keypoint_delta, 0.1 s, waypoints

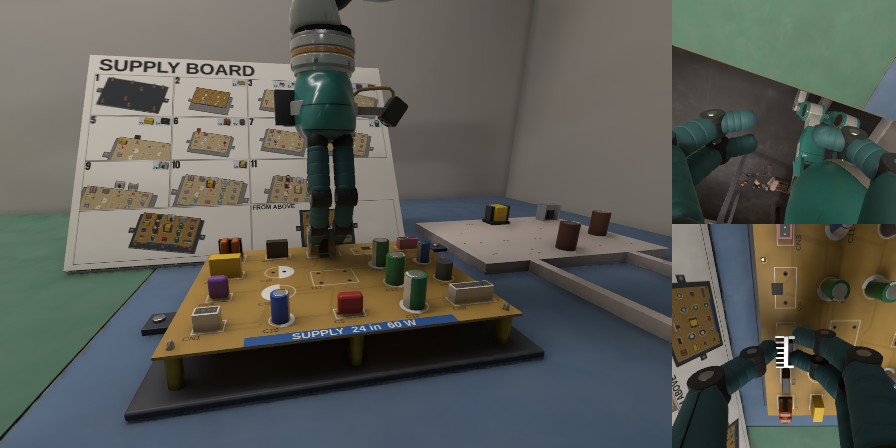R -13 87 313, 0 100 0, 24 0 -97, 10, tips 0 -13 145, 12 15 147, -12 12 147. L -355 -53 17, -1 100 0, 89 1 46, 43, tips 0 31 130, 12 -29 130, -12 -29 131. Base. Head -11 15. Camera 149, 0 26 97, 100 0 0

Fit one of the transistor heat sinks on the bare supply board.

R500500500503499490498499509t500501500i500499500m500499500 L499499499499500501507501505t500500500i500500500m500500500 B500500500 E499500
